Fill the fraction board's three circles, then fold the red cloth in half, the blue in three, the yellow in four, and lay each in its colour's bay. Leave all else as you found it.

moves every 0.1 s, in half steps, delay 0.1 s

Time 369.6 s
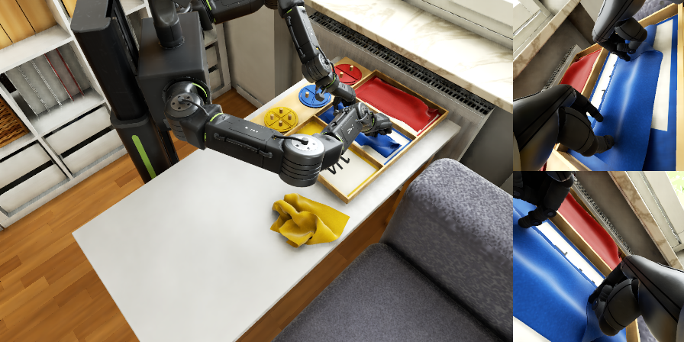C555 R587727440522598499578483560000t517536568i515538604m505537563r492534556l481532550e518662369 L565726467505600500400505503013t513478605i513442606m506463562r492466556l482468550e509652531

L500504500
Ri497505501
Lt499501500
Ri496506501
hold
Ri496506501 Lt500501500
Ri496507501
hold
Ri496506501
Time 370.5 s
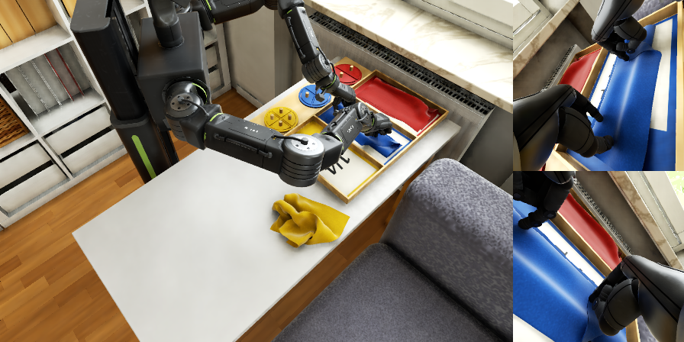C555 R587727440522598499578483560000t517537568i514541605m505537563r492534556l481532550e518662369 L565726467505600500400505503013t512479604i513442606m506463562r492466556l482468550e509652530

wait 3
R500500498i497505501 L498504502
Lt500501501
R501500494
R503500492i497504501
R504500489 L500504502
R504500489i497502500 Lt500502500
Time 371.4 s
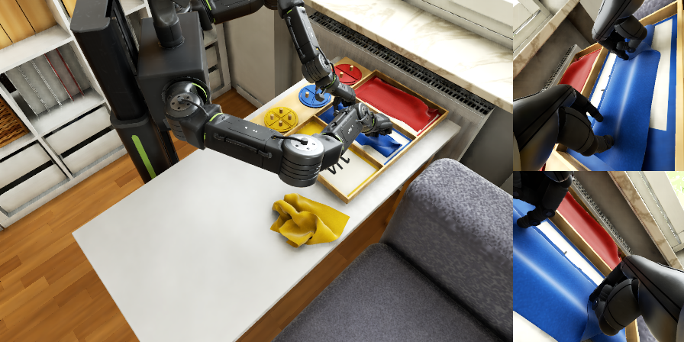C555 R587727440522598499578483560000t517537568i514542605m505537563r492534556l481532550e518662369 L565726467505600500400505503012t513478605i513442606m506463562r492466556l482468550e509652530

R504500487
R504500489i498499500 Lt500502500
R504500489
R504500489i499497499 Lt500502501
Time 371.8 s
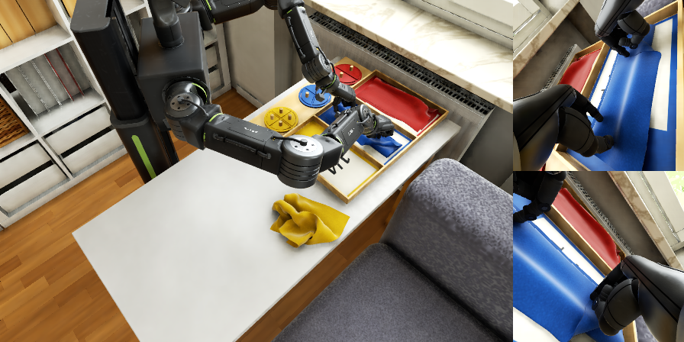C555 R588726438522598499578483560000t517537568i514544606m505537563r492534556l481532550e517662368 L565726467505600500400505503013t513479604i513442606m506463562r492466556l482468550e509652530

R504500489
R502500488i499498499
hold
R501500494 L498502502
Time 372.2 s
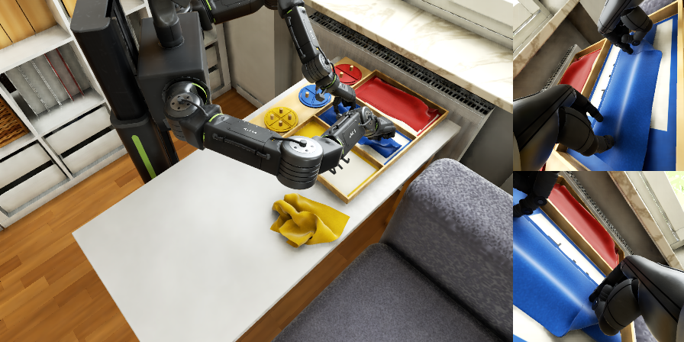C555 R589727436522598499578483560000t517537568i514540605m505537563r492534556l481532550e517662367 L565726467505600500400505503013t513479605i513442606m506463562r492466556l482468550e509652530

hold
L498504502
hold
R498500500 Lt499503500
hold
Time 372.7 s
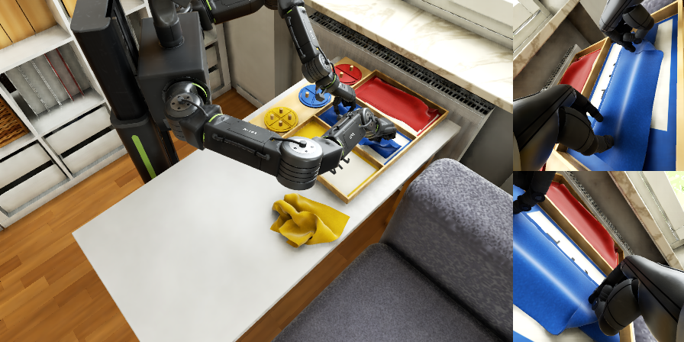C555 R589727435522598499578483560000t517537568i515538604m505537563r492534556l481532550e517662367 L565726467505600500400505503013t513478605i513442606m506463562r492466556l482468550e509652530

hold
Ri498503501 Lt499503500
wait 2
Ri498503501
R500502500
hold
R498502498
R499502496
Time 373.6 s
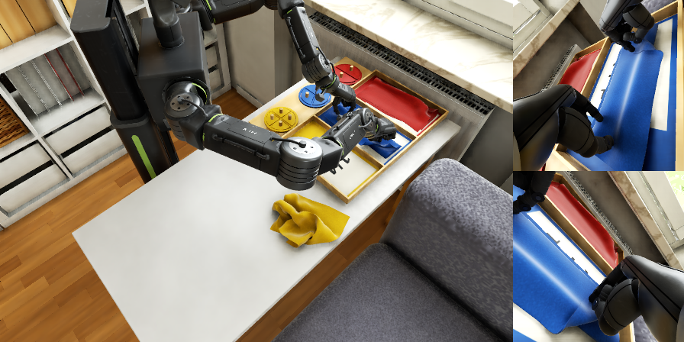C555 R589727435522598499578483560000t517537568i514540605m505537563r492534556l481532550e517662367 L565726467505600500400505503013t513479604i513442606m506463562r492466556l482468550e509652530

R499502492
R500502490 L500504502
R498502487
R498502487
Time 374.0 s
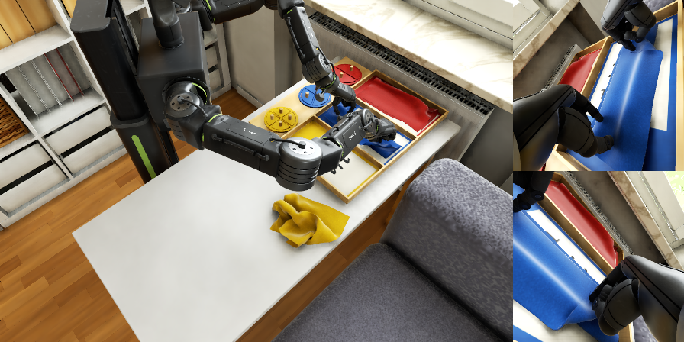C555 R589727434522598499578483560000t517537568i514541605m505537563r492534556l481532550e516662366 L565726467505600500400505503013t513479604i513442606m506463562r492466556l482468550e509652530

R499502486 Lt499503501
R499502486i499499499
R499502486i499498499 L498504502
R498502487
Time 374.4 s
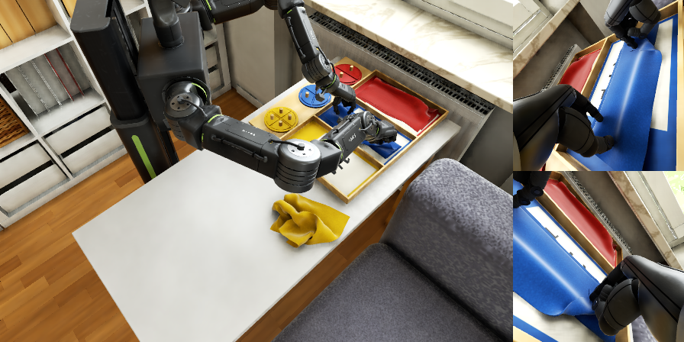C555 R589727432522598499578483560000t517537568i514543605m505537563r492534556l481532550e516662365 L565726467505600500400505503013t513479604i513442606m506463562r492466556l482468550e509652530

R498502487500500500500i499497499
R498502487
R500502488i500496499
R500502490
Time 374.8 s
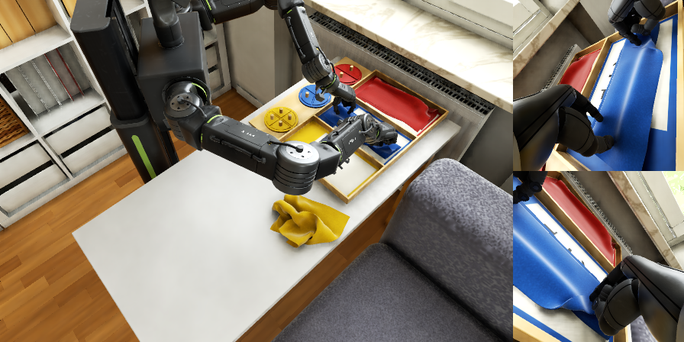C555 R589727430522598500578483560000t517537568i514542605m505537563r492534556l481532550e515662363 L565726467505600500400505503013t513479605i513442606m506463562r492466556l482468550e509652530

hold
hold
hold
hold
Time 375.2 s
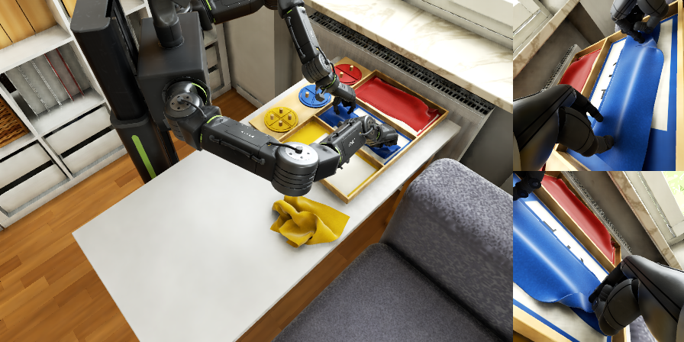C555 R589727429522598500578483560000t517537568i515539604m505537563r492534556l481532550e514662363 L565726467505600500400505503013t513479605i513442606m506463562r492466556l482468550e509652530

hold
Lt498504501
R498498500
Ri499500500
R498494500 L498504502
R500488500
R500482500 Lt499504500
R498478502
R493478503i500501500 L498502502
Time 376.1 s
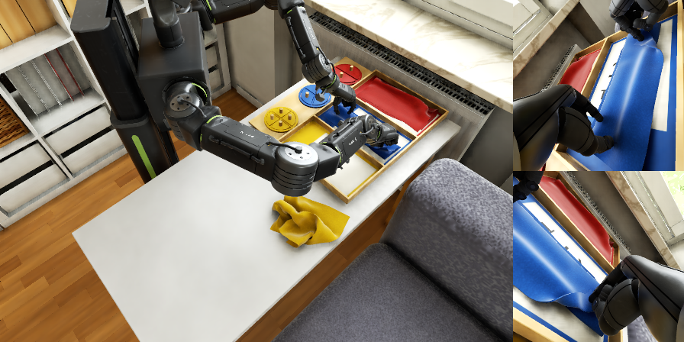C555 R589725429522598500578483560000t517537568i515539604m505537563r492534556l481532550e514661362 L565726467505600500400505503013t512479605i513442606m506463562r492466556l482468550e509652530

R486480508 L498502502t499504500
R479484515 L498504502
R468488523i500501501
R459492527i500501500
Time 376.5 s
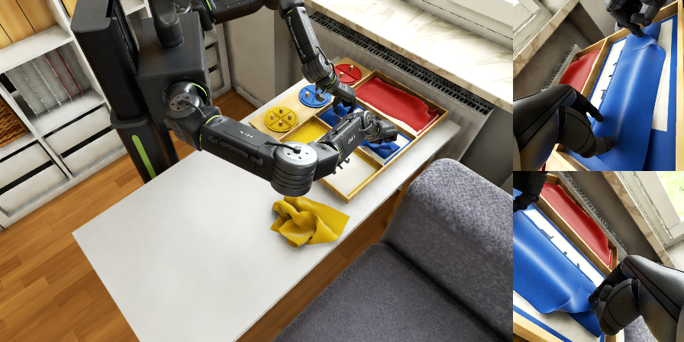C555 R588723429522598500578483560000t517537568i515538604m505537563r492534556l481532550e513660362 L565726467505600500400505503014t512480604i513442606m506463562r492466556l482468550e509652530

R454496530i500501500
R456496529i500502501
R464498522 Lt500503501
R473498515i499500500
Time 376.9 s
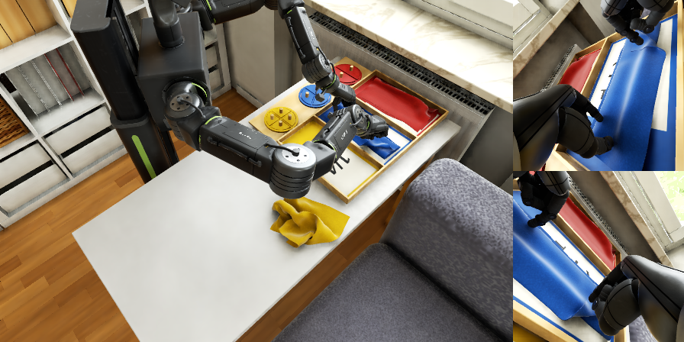C555 R581722434522598499578483560000t517537568i515540605m505537563r492534556l481532550e513661361 L565726467505600500400505503014t512479604i513442606m506463562r492466556l482468550e509652530

Ri500499500
Lt500503501
hold
hold
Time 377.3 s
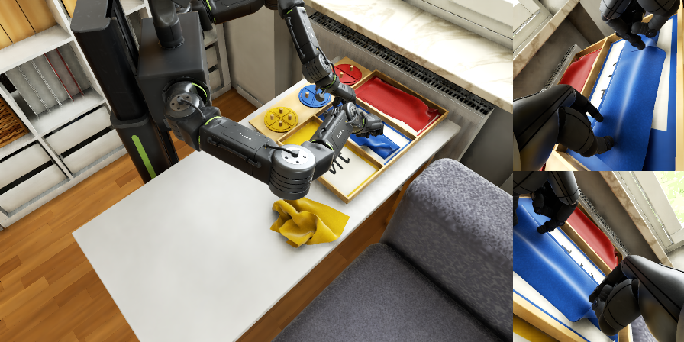C555 R579722435522598499578483560000t517537568i515539604m505537563r492534556l481532550e512661360 L565726467505600500400505503014t512479605i513442606m506463562r492466556l482468550e509652530

R495502505
R491504506
R482508509
R478512508
R479516506
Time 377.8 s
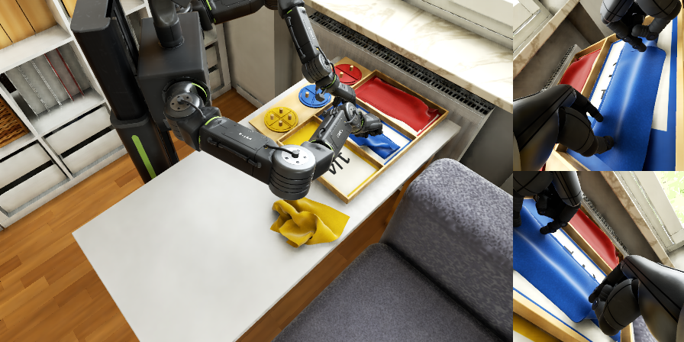C555 R578722436522598500578483560000t517537568i515539604m505537563r492534556l481532550e513661360 L565726467505600500400505503014t512479605i513442606m506463562r492466556l482468550e509652530

R485520505 Lt500502500
R491520503
R496520499
R503514494
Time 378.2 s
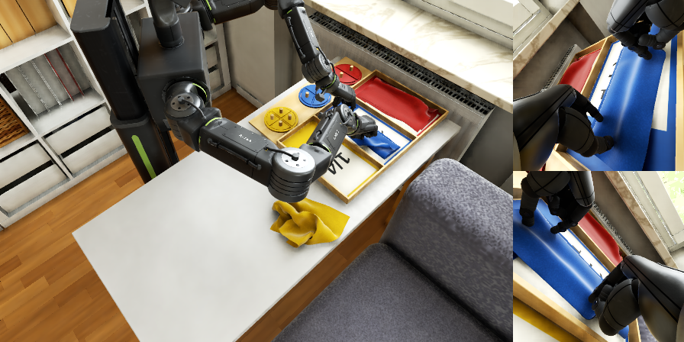C555 R575725437522598499578483560000t517537568i515539604m505537563r492534556l481532550e512663360 L565726467505600500400505503013t512479604i513442606m506463562r492466556l482468550e509652530

R508508491 L500502502
R511504486e500496498
R513500484e500494498
R515500482e498492502 L498504502
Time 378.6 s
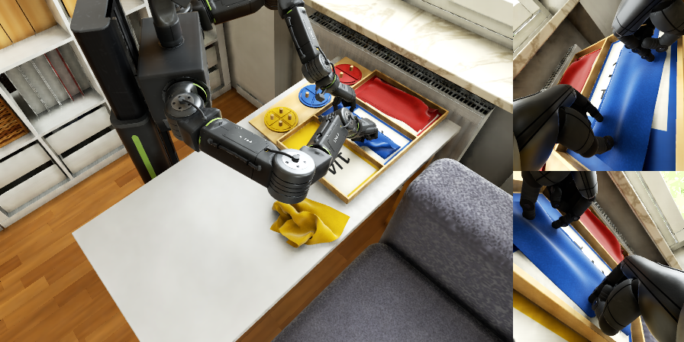C555 R576727435522598500578483560000t517537568i515539604m505537563r492534556l481532550e512664360 L565726467505600500400505503014t513479604i513442606m506463562r492466556l482468550e509652530

R515500482i499502501
R515500482
R515500482 Lt500502501
R515500482i499502501
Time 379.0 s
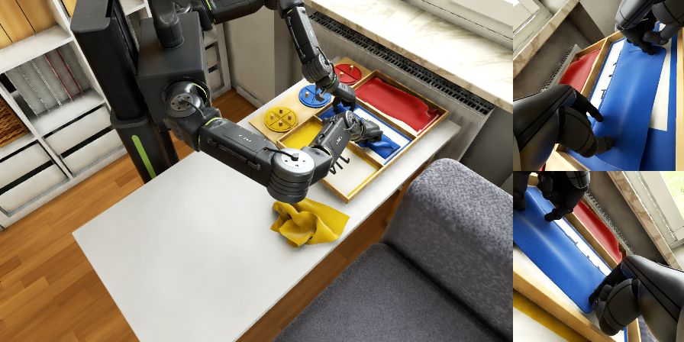C555 R578727433522598500578483560000t517537568i515539604m505537563r492534556l481532550e512663359 L565726467505600500400505503013t513479604i513442606m506463562r492466556l482468550e509652530

R513500482
R513500482
R514498480i499502501
R514498480
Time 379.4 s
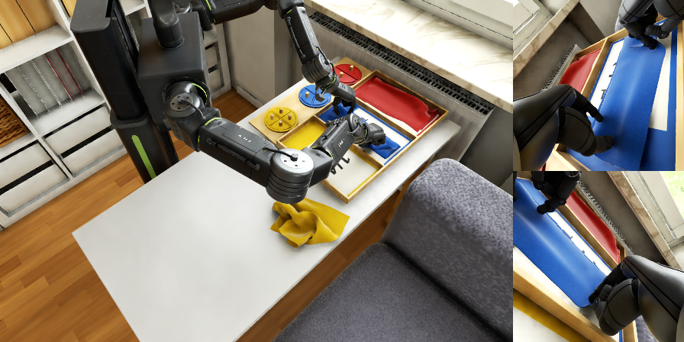C555 R581727430522598500578483560000t517537568i514540604m505537563r492534556l481532550e511663359 L565726467505600500400505503013t513479605i513442606m506463562r492466556l482468550e509652530

R514498480
R511498484
R508498487
hold
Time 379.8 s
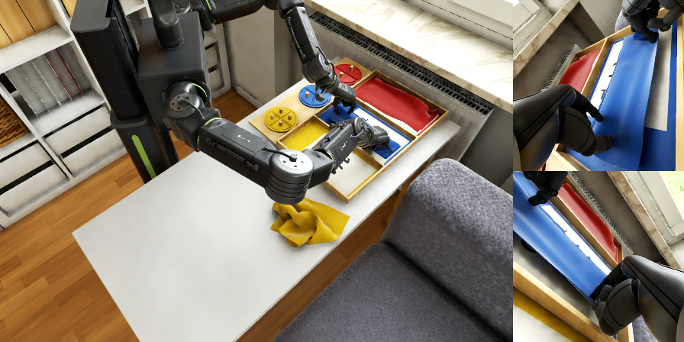C555 R583727427522598500578483560000t517537568i514541605m505537563r492534556l481532550e511662358 L565726467505600500400505503013t513479605i513442606m506463562r492466556l482468550e509652530

L498502502
R500500500i500499500
L498504502
hold
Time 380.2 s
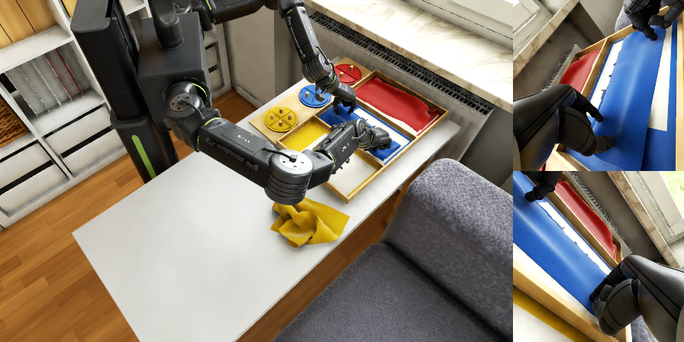C555 R584727426522598500578483560000t517537568i514542605m505537563r492534556l481532550e511662358 L565726467505600500400505503013t513479605i513442606m506463562r492466556l482468550e509652531

Ri500499500
R498498502
R498494502i500499500
R498488502
R498476502 Lt500503500
R498466502
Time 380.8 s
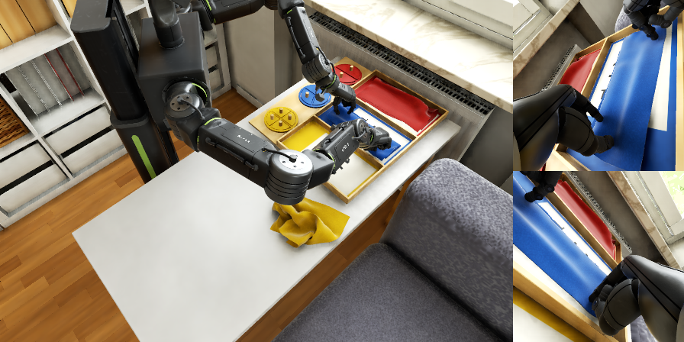C555 R584726426522598500578483560000t517537568i515540604m505537563r492534556l481532550e511662358 L565726467505600500400505503013t513479605i513442606m506463562r492466556l482468550e509652531

R500458502 Lt499503500
R500452498e500472502 L498502502
R507448493502504502500
R517442485503506507500
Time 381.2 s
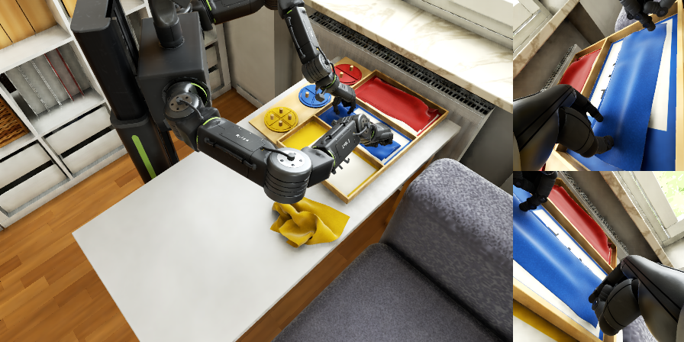C555 R584721426522598499578483560000t517537568i515539604m505537563r492534556l481532550e510659357 L565726467505600500400505503013t512479604i513442606m506463562r492466556l482468550e509652531

R529438475506510511500 L498504502
R539434466507514516500
R544432461507516518500
R543432463507516518500
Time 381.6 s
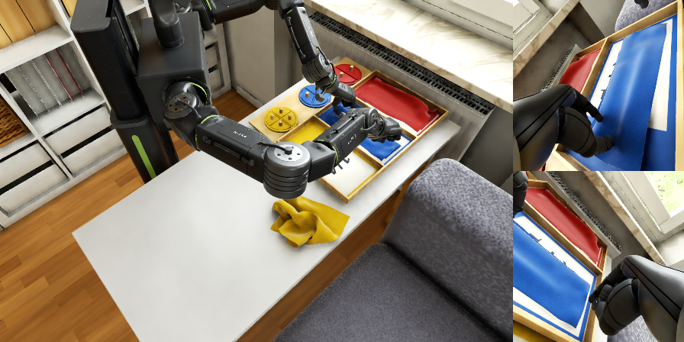C555 R587712422517598501582485556000t517537568i515539604m505537563r492534556l481532550e509654357 L565726467505600500400505503013t512479604i513442606m506463562r492466556l482468550e509652530

R536444470505514515500
R526456478504510511500
R515474486
R507486493502504502500 Lt500503501
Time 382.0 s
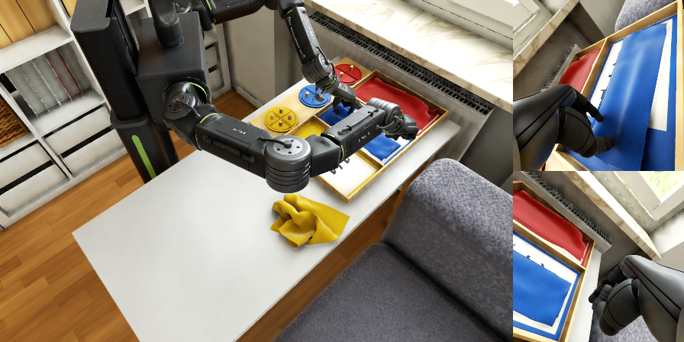C555 R593703417509600503587491549000t517537568i515539604m505537563r492534556l481532550e510651359 L565726467505600500400505503013t512479604i513442606m506463562r492466556l482468550e509652530

hold
hold
hold
hold
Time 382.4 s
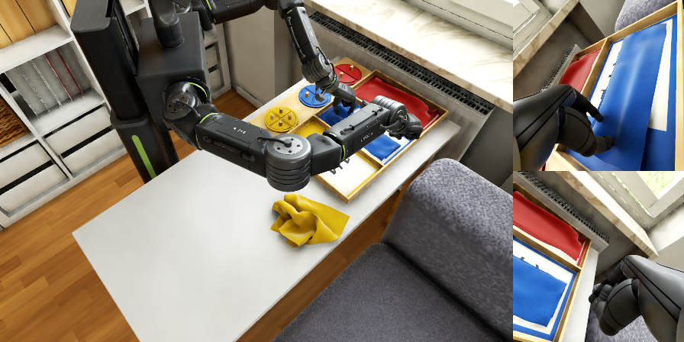C555 R594702416508600504588491547000t517537568i515539604m505537563r492534556l481532550e510651359 L565726467505600500400505503013t512479605i513442606m506463562r492466556l482468550e509652530

R496498501 L500498502
R495498503 L498490502
R491498505 L498476502
R487498506 L497462504
R478500508 L492450509t500499500
R467502512 L487444518
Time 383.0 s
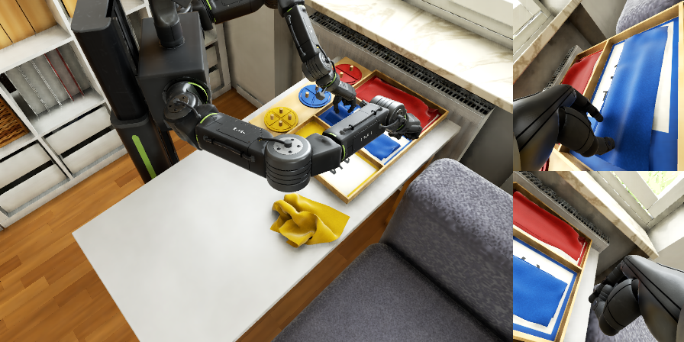C555 R594702417508600504588491547000t517537568i515539604m505537563r492534556l481532550e510651359 L565724467505600500400505503016t512481605i513442606m506463562r492466556l482468550e508651531

R451504524e488490488 L473442536t501498500e477460541
R433506533e484488485 L460442554e467456559
R417508542 L447446572e456456575
R406512546 L439448582e446460586
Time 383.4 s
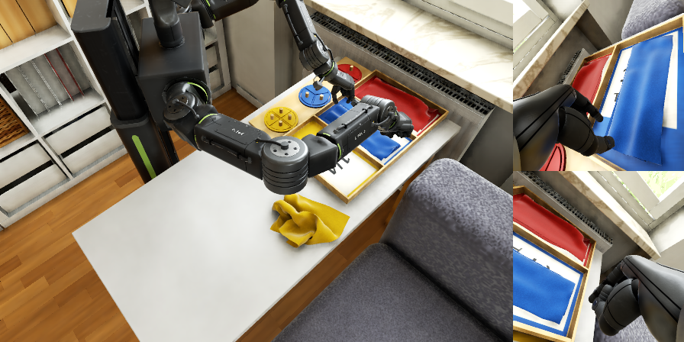C555 R588703419508600504588491547000t517537568i515539604m505537563r492534556l481532550e508650357 L562715471505600500400505503014t513480605i513442606m506463562r492466556l482468550e505645536

R404512548500496502500 L433454590500504502500e436466594
R406512548499494504500 L432460594500510502500e428474599
R412506547497488506500 L433472600501518504500
R417504546495482507500 L435484602501526506500
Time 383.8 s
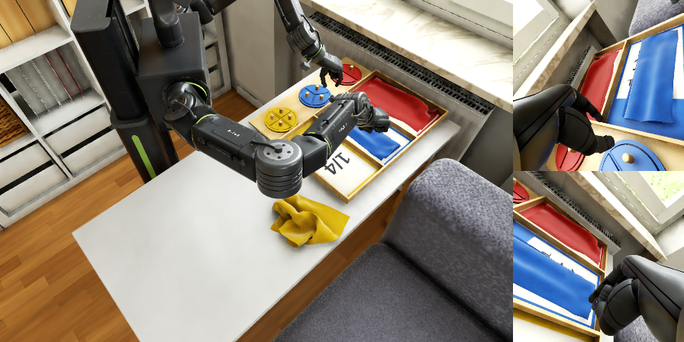C555 R574705426508600504587491548000t517537568i515539604m505537563r492534556l481532550e505649354 L553708484506600500400506504014t513479605i513442606m506463562r492466556l482468550e496640550

R423502543494478509500 L437492603501532506500
R430500538494476511500 L440496595501534506500
R444500531494480509500 L451500579501530506500
R457500523497486508500 L463500558501522506500e437506548
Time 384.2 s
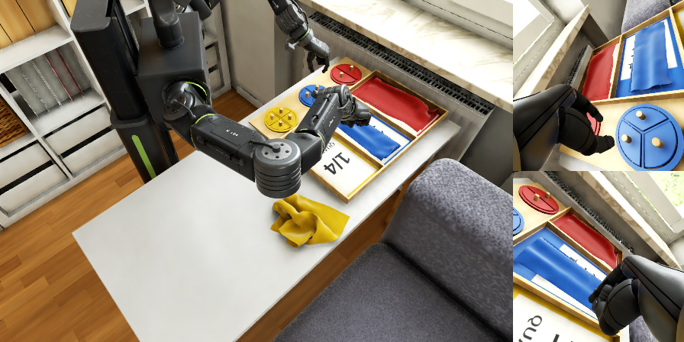C555 R562705433504600502582496557000t517537568i515539604m505537563r492534556l481532550e505648354 L543706499503600499402503519014t513479605i513442606m506463562r492466556l482468550e482640567

R473500514497492506500 L478500535501514504500
hold
R494498501500498502500
hold
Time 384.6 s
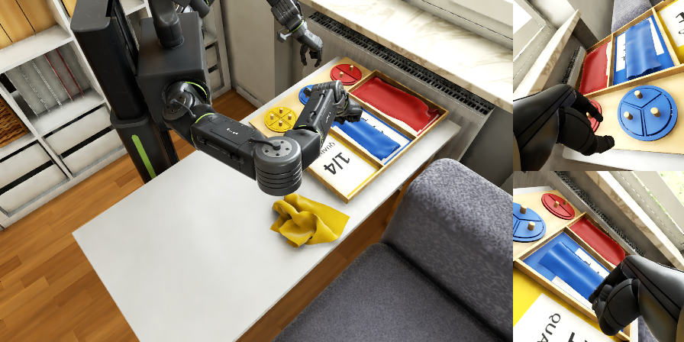C555 R557705436500600500579500562000t517537568i515539604m505537563r492534556l481532550e505648354 L539706506501600500404501528014t513479605i513442606m506463562r492466556l482468550e474641573

hold
hold
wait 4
B500500498
B499501491
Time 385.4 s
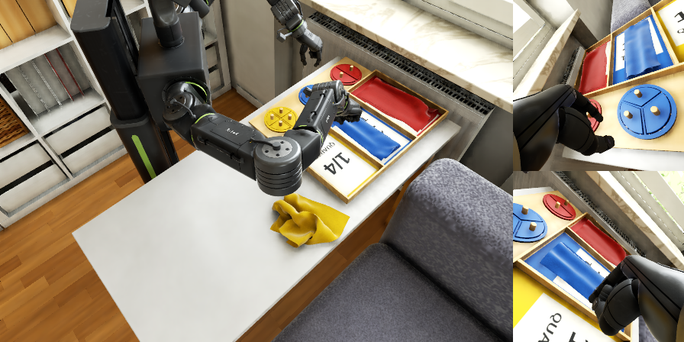C555 R556705435500600500579500562000t517537568i515539604m505537563r492534556l481532550e505648354 L539706506500600500404500529014t513479605i513442606m506463562r492466556l482468550e474641573

B498502481
B496503470
B495504460
B494506451
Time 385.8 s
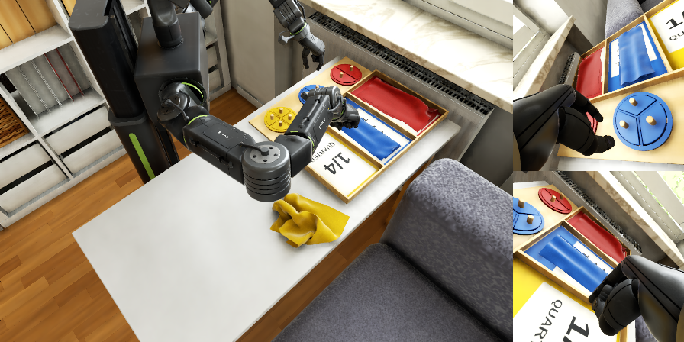C555 R554705428500600500582500557000t517537568i515539604m505537563r492534556l481532550e499648351 L541706500500600500406500535014t513479605i513442606m506463562r492466556l482468550e479641571

B494507443
L498500500 B493507436
B492508429
B491509423
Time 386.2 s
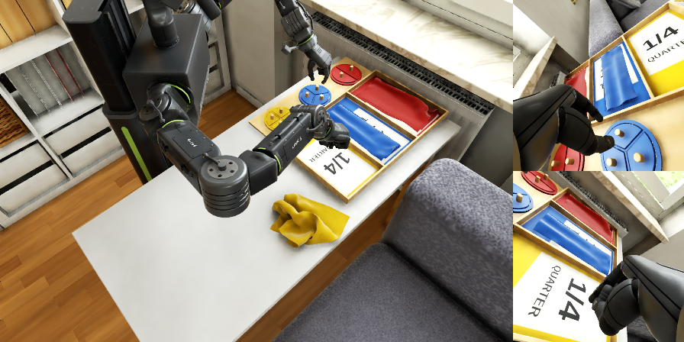C555 R544705409500600500591500542000t517537568i515539604m505537563r492534556l481532550e479648343 L544706482500600500413500550014t513479605i513442606m506463562r492466556l482468550e493641563

L498498500 B491509419
B491509417
B491510416
B491510415
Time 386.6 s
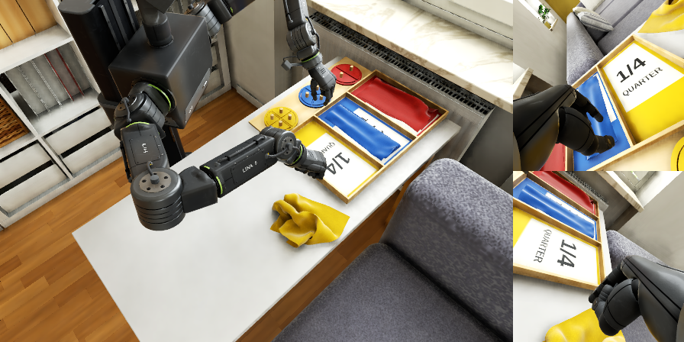C555 R526705386500600500598500520000t517537568i515539604m505537563r492534556l481532550e448648337 L542706458500600500427500569014t513479605i513442606m506463562r492466556l482468550e512641548

B491510416
B491509419
B491509424
B492508429
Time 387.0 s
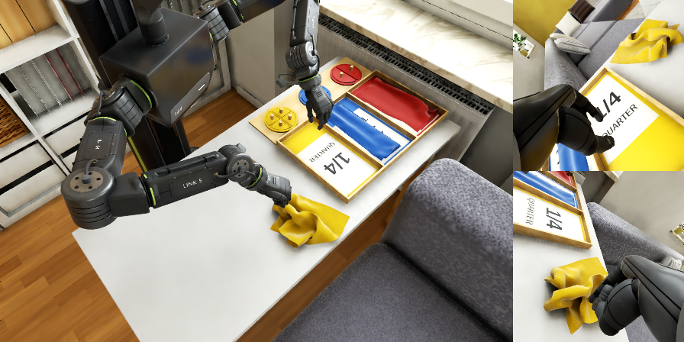C555 R506705370500600500600500499000t517537568i515539604m505537563r492534556l481532550e415648339 L537706436500600500443500582014t513479605i513442606m506463562r492466556l482468550e528641529

B493507435
B494506442
B494506451
B495505460
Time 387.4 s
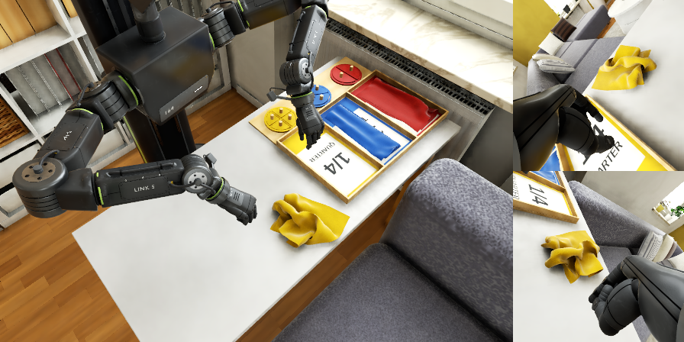C555 R483705358500600500598500478000t517537568i515539604m505537563r492534556l481532550e390648346 L527706416500600500462500592014t513479605i513442606m506463562r492466556l482468550e536641511

B496503470
B498502480
R500500500 B499501490
hold
